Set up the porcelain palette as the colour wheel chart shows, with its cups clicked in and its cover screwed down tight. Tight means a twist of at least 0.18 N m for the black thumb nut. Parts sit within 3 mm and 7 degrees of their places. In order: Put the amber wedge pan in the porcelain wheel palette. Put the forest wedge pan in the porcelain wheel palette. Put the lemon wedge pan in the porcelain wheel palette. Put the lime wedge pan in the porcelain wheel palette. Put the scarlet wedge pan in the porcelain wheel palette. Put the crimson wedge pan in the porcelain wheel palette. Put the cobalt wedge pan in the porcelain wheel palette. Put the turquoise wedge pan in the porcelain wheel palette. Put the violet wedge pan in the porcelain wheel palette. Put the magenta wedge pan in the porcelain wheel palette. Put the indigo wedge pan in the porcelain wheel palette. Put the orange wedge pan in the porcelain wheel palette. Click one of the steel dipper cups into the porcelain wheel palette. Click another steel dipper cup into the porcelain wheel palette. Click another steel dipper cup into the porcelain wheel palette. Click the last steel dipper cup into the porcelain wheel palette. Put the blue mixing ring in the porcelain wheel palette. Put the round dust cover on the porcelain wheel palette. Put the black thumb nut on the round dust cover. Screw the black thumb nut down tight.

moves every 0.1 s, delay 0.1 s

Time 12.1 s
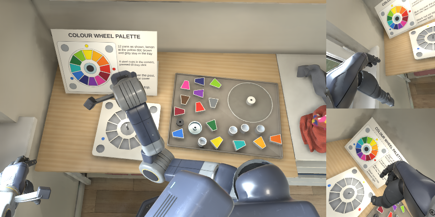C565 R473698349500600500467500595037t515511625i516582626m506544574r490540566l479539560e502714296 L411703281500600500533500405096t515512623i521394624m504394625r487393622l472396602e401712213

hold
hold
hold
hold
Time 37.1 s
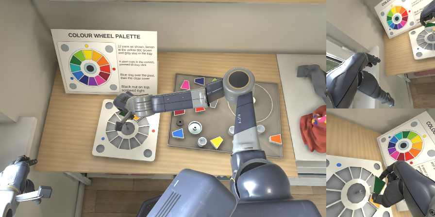C565 R464751356502600501423501564026t515518624i516573625m506545563r490543556l478542551e563680347 L411703281500600500532500405096t515512623i521394624m504394625r487393622l472396602e401713213

R473523502501496501500e473516496
R485528501500497501500e482519496
R494525502e492515497
R500519501
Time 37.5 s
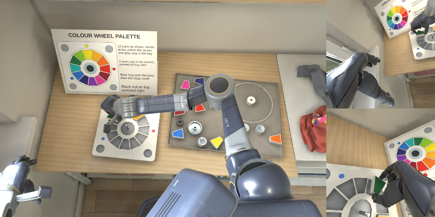C565 R453762357502600501419501559026t515518624i516573625m506545563r490543556l478542551e549687345 L411703281500600500532500405096t515512623i521394624m504394625r487393622l472396602e402712213

R502511500
hold
hold
hold
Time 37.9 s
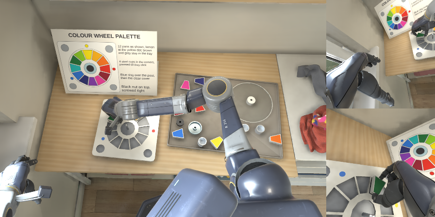C565 R453765357501600501420500559026t515518624i516573625m506545563r490543556l478542551e549689345 L411703281500600500532500405096t515512623i521394624m504394625r487393622l472396602e401713213

R501501500
R501503500
R501505499
R501505499
R501505499
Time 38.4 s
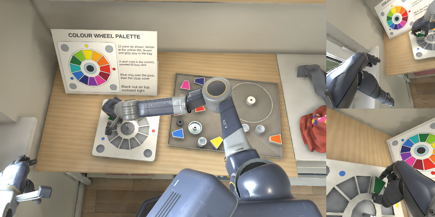C565 R453766357501600501420500559026t515518624i516573625m506545563r490543556l478542551e549690344 L411703281500600500532500405096t515512623i521394624m504394625r487393622l472396602e402713213

R501504499
hold
hold
R501502500t501507499i500493499
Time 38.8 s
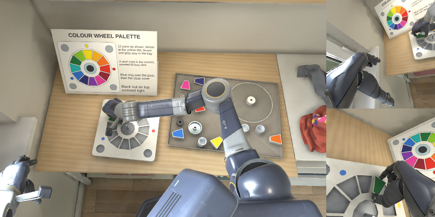C565 R453768357501600501420500559026t515518624i516572625m506545563r490543556l478542551e549691344 L411703281500600500532500405096t515512623i521394624m504394625r487393622l472396602e402713213

Rt500501500i500500501
Rt500499500i500502500
R502501500t500498500i500504500
R502493499t500497500i500505500
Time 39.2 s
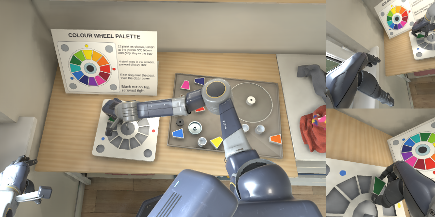C565 R453768357501600501419500559029t515515624i516573625m506545563r490543556l478542551e549692344 L411703281500600500532500405096t515512623i521394624m504394625r487393622l472396602e402713213

R502482499t500496500i500507500m500499503r500499502l500499501
R504470499500499500500t500498500i500505500m500499506r500496504l501498505e507480504
R509464498500497500500t500498500i500504500r500499505l500499504
R520471495500493500500i500503500m500500506r500499503l501498504
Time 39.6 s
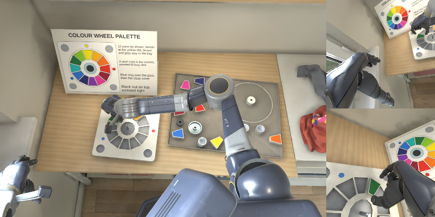C565 R454757357501600501418500558035t515512624i515580625m506544568r490540559l478540554e552685346 L411703281500600500533500405096t515512623i521394624m504394625r487393622l472396602e401713213

R530483492500490500500m500500505r500501504l500499504
R542493490500486500500m500499505l501499504e545491502
R552498488499483500500r500501503e555493498
R559500487499481500500r500500502e560494493
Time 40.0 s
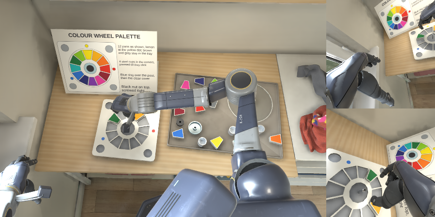C565 R471752353501600502409500540036t515511624i515582625m506543574r490541564l479539559e571681346 L411703281500600500532500405096t515512623i521394624m504394625r487393622l472396602e401712213

R561500485499479500500l500500501e561494488
R562500484500478500500r500499501e560497482
R562500485500479500500r500499501
R562500485499479500500
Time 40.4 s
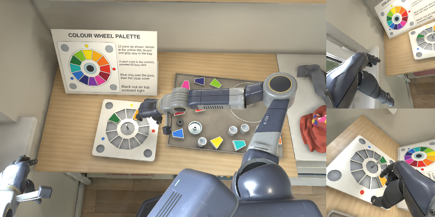C565 R494752348500600502401500514037t515511624i515582625m506543574r490541565l479539559e592679341 L411703281500600500532500405096t515512623i521394624m504394625r487393622l472396602e402713213

R562500485499478499500
R562500485499478499500r500500501e547516461
R562500485499478500500e541513459
R562500485499478500500e533511460
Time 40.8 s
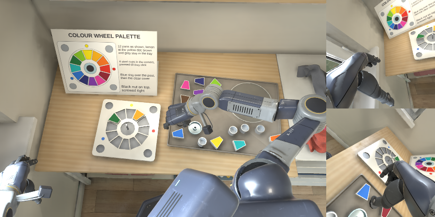C565 R524752341499600502402500479037t515511624i515582625m506543574r490540566l479539560e620686321 L411703281500600500532500405096t515512623i521394624m504394625r487393622l472396602e402713213

R562501485499479499500e527507462
R560501486499480499500e521502466
R556503487499480499500e517498471
R547510489499483499500e511502478
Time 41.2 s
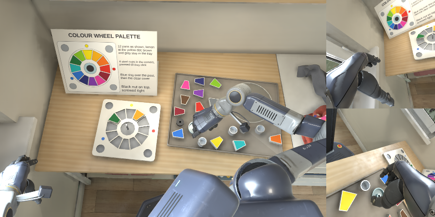C565 R550753335499600501413500450037t515511624i515582625m506543574r490540566l479539560e630687305 L411703281500600500532500405096t515512623i521394624m504394625r487393622l472396602e401713213

R537519491499487499500e506506485
R525524494499492499500e502509492
R515523497499495499500e500508498
R506517498
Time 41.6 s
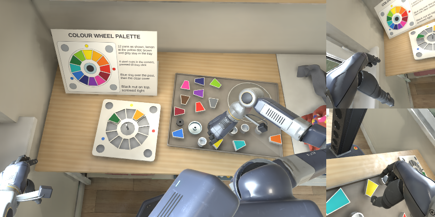C565 R561762332499600500421500439037t515511624i515582625m506543574r490540566l479539560e632691300 L411703281500600500532500405096t515512623i521394624m504394625r487393622l472396602e401713213

R501510499
R500504499
hold
hold
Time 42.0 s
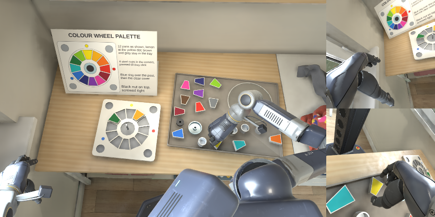C565 R562765332500600500421500438037t515511624i515582625m506543574r490540566l479539560e632692300 L411703281500600500532500405096t515512623i521394624m504394625r487393622l472396602e401713213

hold
R500502500
R500504500
R501507499
R501509499t500504500i500496500
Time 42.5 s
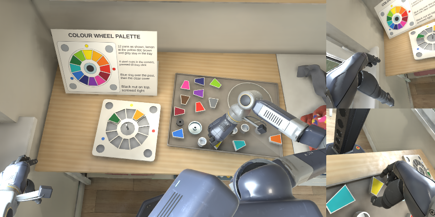C565 R562766332500600500421500438037t515511624i515582625m506543574r490540566l479539560e632693300 L411703281500600500532500405096t515512623i521394624m504394625r487393622l472396602e401713213

R501507500t500507500i500493500
R500505500t500505500i500495500r500500499
Rt500502500r500500499
Rt500503500i500496500r499500500
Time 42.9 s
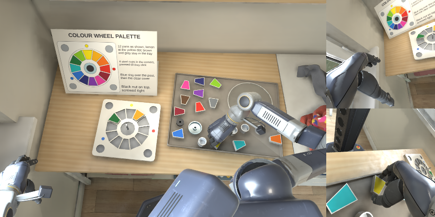C565 R562769332500600500421500438028t515517624i515577625m506543574r490540566l479539560e631695300 L411703281500600500532500405096t515512623i521394624m504394625r487393622l472396602e401713213

Rt500503500r500500501
Rt500504500i500496500
Rt500503500
Rt500508499i500492499m500500498r500500497l500501498
Rt501514498i501487498m500500497l501500497
Ri502487497m500500497r500500497l501501497
Rt501516497i502485497m500500497r500500497l501501497
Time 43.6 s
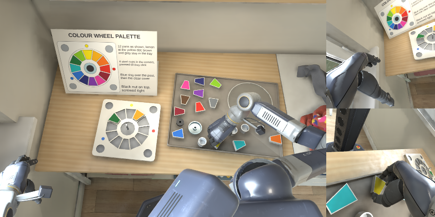C565 R562769332500600500421500438025t515519624i515574625m506543572r490540564l479539557e631695300 L411703281500600500532500405096t515512623i521394624m504394625r487393622l472396602e401713213

Rm500500497r500500497
Rm500500497r500500497l500500498
Rm500500497r500500497l500500498
hold
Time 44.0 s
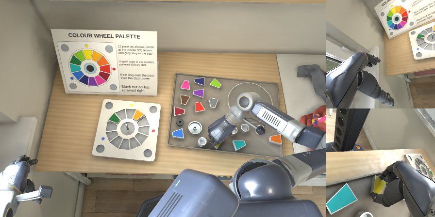C565 R562769332500600500421500438024t515519624i515574625m506543569r490540561l479540555e631695300 L411703281500600500532500405096t515512623i521394624m504394625r487393622l472396602e401713213

R500498499m500500497r500501497l500501498
R500491499
R500482499e502489500
R499476500500501500500m500501498r500501499l500501498e503484500
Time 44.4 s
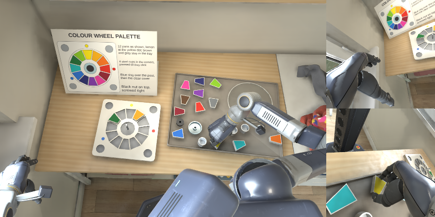C565 R562767332500600500421500438024t515519624i515574625m507543565r490541558l479541552e631694300 L411703281500600500532500405096t515512623i521394624m504394625r487393622l472396602e401713213

R497474500500503500500
R490483503500508500500
R481493506500514500500m500501499r499501499
R470499510500521500500
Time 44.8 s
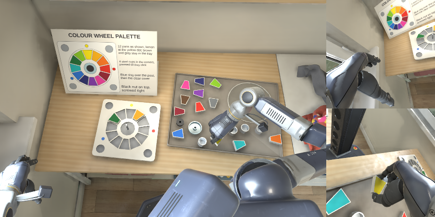C565 R560758333500600500418500443025t515519624i515574625m507544563r490542557l478542551e632689300 L411703281500600500533500405096t515512623i521394624m504394625r487393622l472396602e402713213

R462500513500528500500e495501511
R456500515501533500500e493496516
R453499515501535500500e489492523
R456499514501532501500e485488528
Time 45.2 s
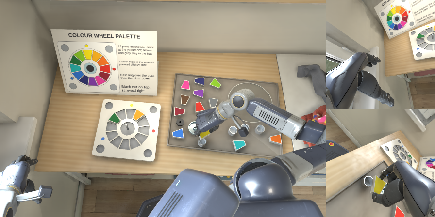C565 R541758339501600500401501486025t515519624i515574625m506545563r490542556l478542550e629688308 L411703281500600500532500405096t515512623i521394624m504394625r487393622l472396602e402713213

R462499512501528501500
R464499511501526501500e479494529
R464499511501525501500e480517523
R464499511501525501500e477541517
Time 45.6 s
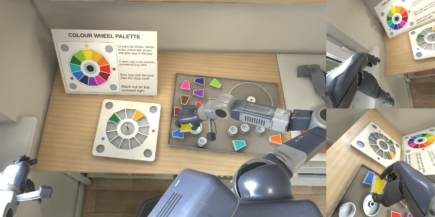C565 R524758345501600500404501527025t515519624i515574625m506545563r490542556l478542550e620687320 L411703281500600500532500405096t515512623i521394624m504394625r487393622l472396602e401713213

R462499513501528500500e468556516
R456499516501533500500e453557521
R452499518501537500500e438545527
R450500518501538499500e427531529
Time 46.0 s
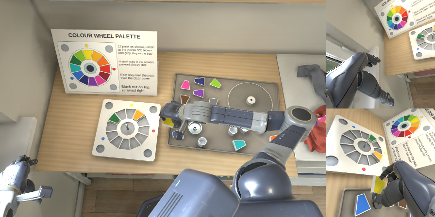C565 R506758351500600499425501566025t515519624i515574625m506545563r490542556l478542550e601709329 L411702281500600500533500405096t515512623i521394624m504394625r487393622l472396602e401713213

R449500518501538499500e420519526
R449500517501537500500e417509520
R452499516502536500500e419502512
R458499514502532499500e425497505
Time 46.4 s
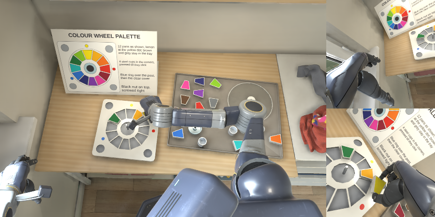C565 R484758359500600499471501596025t515519624i515574625m506545563r490542556l478542550e567714338 L411703281500600500532500405096t515512623i521394624m504394625r487393622l472396602e402713213

R465502511501527499500e437495499
R474507508501520500500e454497495
R484511506501513500500
R493513503501507500500
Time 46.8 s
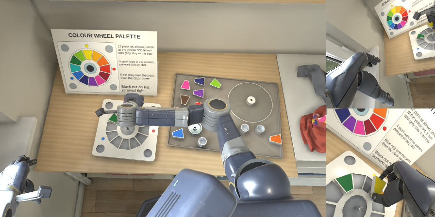C565 R470760364501600500507500600025t515519624i515574625m506545563r490542556l478542550e546712337 L411703281500600500533500405096t515512623i521394624m504394625r487393622l472396602e401713213

R498513501
R500509500
R501505499
hold
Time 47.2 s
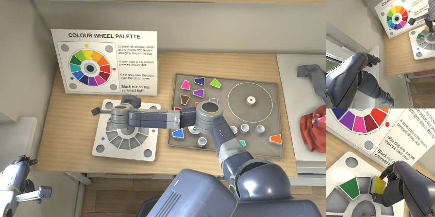C565 R468765364501600500511500599025t515519624i515574625m506545563r490542556l478542550e544714335 L411703281500600500532500405096t515512623i521394624m504394625r487393622l472396602e401713213

hold
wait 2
R502500499
R502502499
R502504499
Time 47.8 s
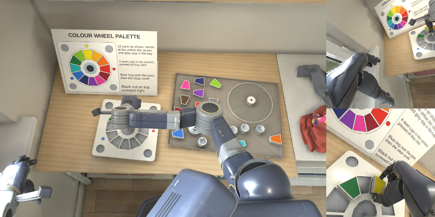C565 R469766364501600500510500599025t515519624i515574625m506545563r490542556l478542550e545714335 L411703281500600500532500405096t515512623i521394624m504394625r487393622l472396602e401713213

R501504499
R501503500
hold
R501500499
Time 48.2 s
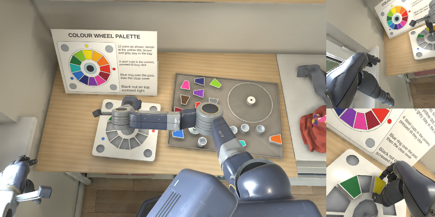C565 R469768364501600500510500599025t515519624i515574625m506545563r490542556l478542550e545715335 L411703281500600500532500405096t515512623i521394624m504394625r487393622l472396602e401713213

hold
hold
Rt500508499i500492499
R501501500t500499500i500499500
Rt500498500i500501500
